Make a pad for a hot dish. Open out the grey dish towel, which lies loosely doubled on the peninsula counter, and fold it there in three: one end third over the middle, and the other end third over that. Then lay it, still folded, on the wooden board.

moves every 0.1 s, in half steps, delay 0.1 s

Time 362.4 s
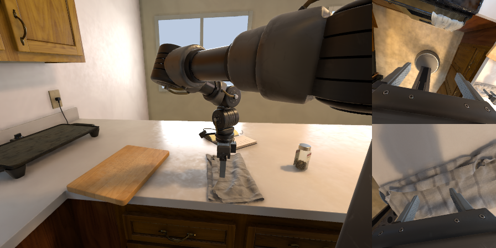C518 R534603405500600500518500598075e491503373 L449511253500600500509500600110e489424197

R493530510
R477518501
R467506500
R460498502
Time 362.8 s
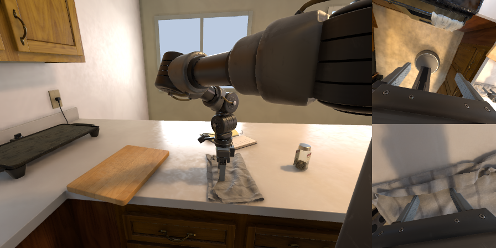C518 R533608408500600500511500599075e493507375 L449511253500600500509500600110e489424197

R458496502
R456496501e479486484
R455494502
R453494501
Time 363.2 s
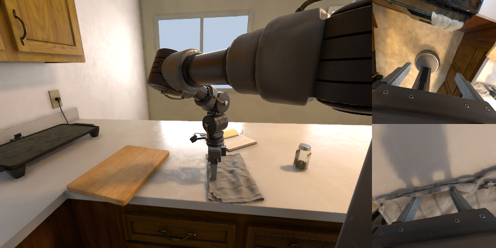C518 R525607408500600500512500599075e489506372 L449511253500600500509500600110e489424197

R453490498500502500494
R458474484500512500500
R464458465500524500490
R480458447500534500500
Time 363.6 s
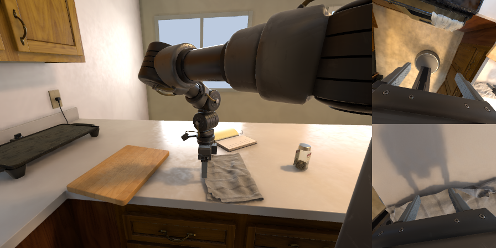C518 R516604407500600500516500599065e484503368 L449511253500600500509500600110e489424197

R492470437500538500494
R504484433500540500500
R506492433500540500495
R508498434500540500500
